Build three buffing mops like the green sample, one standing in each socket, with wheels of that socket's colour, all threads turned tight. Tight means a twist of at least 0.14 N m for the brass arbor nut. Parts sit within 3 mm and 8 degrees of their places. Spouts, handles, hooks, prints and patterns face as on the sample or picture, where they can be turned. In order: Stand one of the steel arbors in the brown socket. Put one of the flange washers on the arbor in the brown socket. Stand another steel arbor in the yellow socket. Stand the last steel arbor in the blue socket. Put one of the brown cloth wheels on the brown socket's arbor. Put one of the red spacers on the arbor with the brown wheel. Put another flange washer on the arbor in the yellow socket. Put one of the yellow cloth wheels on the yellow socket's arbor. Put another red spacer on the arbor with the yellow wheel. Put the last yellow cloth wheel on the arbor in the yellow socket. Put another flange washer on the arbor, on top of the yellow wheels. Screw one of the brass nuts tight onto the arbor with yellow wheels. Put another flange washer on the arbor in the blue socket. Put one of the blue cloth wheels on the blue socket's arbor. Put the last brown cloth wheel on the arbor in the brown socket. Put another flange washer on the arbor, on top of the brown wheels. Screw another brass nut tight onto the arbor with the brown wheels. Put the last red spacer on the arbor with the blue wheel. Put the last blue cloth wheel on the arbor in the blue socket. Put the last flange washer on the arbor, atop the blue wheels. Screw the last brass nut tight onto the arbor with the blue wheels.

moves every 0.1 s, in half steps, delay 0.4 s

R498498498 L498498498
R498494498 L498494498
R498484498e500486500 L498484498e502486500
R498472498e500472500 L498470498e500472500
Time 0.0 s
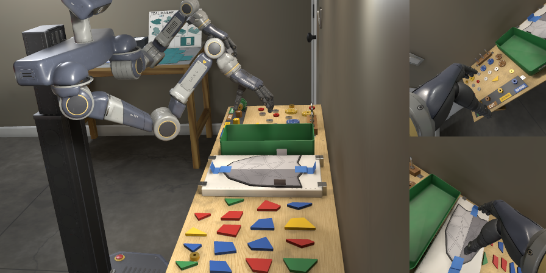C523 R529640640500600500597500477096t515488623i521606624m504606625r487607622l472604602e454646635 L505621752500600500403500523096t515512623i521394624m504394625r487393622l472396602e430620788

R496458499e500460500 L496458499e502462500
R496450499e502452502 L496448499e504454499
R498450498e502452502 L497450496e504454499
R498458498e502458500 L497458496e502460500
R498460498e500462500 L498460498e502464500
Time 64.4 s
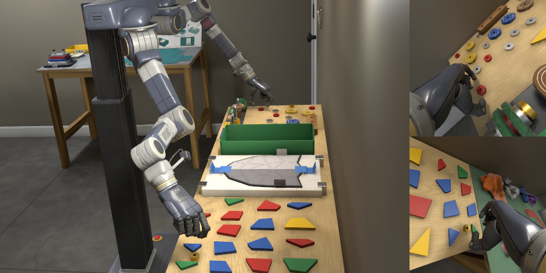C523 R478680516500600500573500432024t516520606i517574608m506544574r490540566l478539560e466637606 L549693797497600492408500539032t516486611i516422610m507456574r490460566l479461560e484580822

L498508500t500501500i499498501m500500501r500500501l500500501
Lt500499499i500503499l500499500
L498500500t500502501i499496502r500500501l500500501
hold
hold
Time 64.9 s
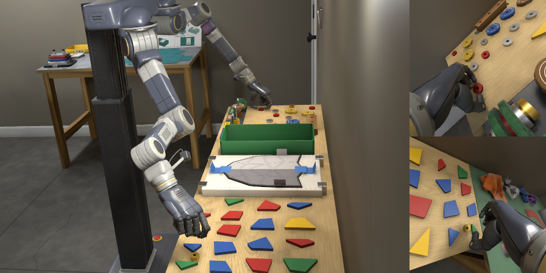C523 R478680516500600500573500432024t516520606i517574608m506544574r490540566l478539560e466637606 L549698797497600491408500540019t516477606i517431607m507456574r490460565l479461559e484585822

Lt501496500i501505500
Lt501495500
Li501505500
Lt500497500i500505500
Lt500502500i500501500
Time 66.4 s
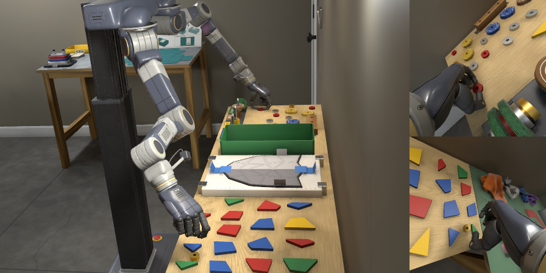C523 R478680516500600500573500432024t516520606i517574608m506544574r490540566l478539560e466637606 L549699797497600492408500539012t518472606i518435608m507456570r490460562l479461556e484585822

L498476500
L498460500500494500500m500499498r499499499l500499499
L493446495500488500500
L481432487500482500500
L469424477500478500500i501506497r500499499l500499499
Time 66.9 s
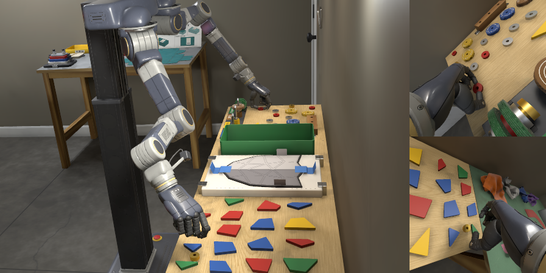C523 R478680516500600500573500432024t516520606i517574608m506544574r490540566l478539560e466637606 L549697797497600492408500540012t518472607i517435608m507456565r490459558l479460553e484584822

L451432462500474500500
L436446450500474500500
L429456446500474500500
L429464446500476500500
L436472448498478500500e443518510
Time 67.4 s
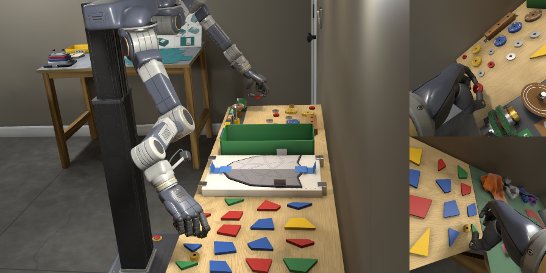C523 R478680516500600500573500432024t516520606i517574608m506544574r490540566l478539560e466637606 L545680793498600492403500525012t518472607i517436608m507455563r490458557l478459552e479570823

L445482455498482500500
L462500468500488500500
L476516482500494500500
L488514492
L496506499
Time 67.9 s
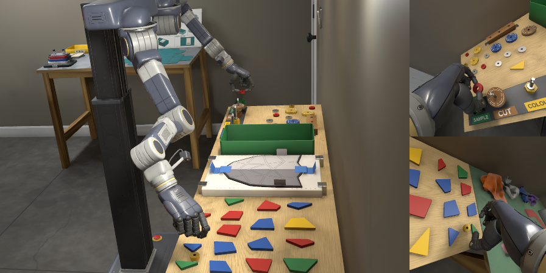C523 R477680516500600500573500432024t516520606i517574608m506544574r490540566l478539560e466637606 L526670778500600491400500501012t518472607i517436608m507455563r490458557l478458551e459569827

hold
hold
L498504500
L496508501
L496508501
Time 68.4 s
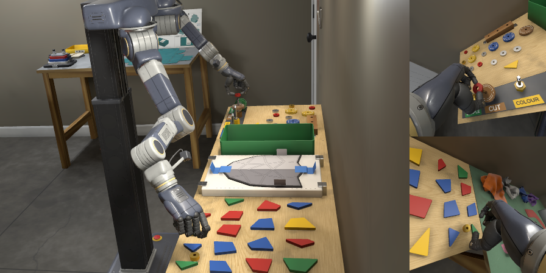C523 R478680516500600500573500432024t516520606i517574608m506544574r490540566l478539560e466637606 L522672774501600491400500497012t518472607i517436608m507455563r490458557l478458551e454577828

L498510500
L498512500
L498510502
L498506502
hold
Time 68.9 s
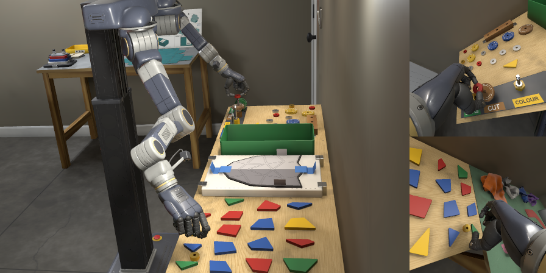C523 R478680516500600500573500432024t516520606i517574608m506544574r490540566l478539560e466637606 L522673774501600491400500497012t518472607i517436608m507455563r490458557l478458551e454578828

hold
hold
L498508500
L498518500
L498524500
L498526500
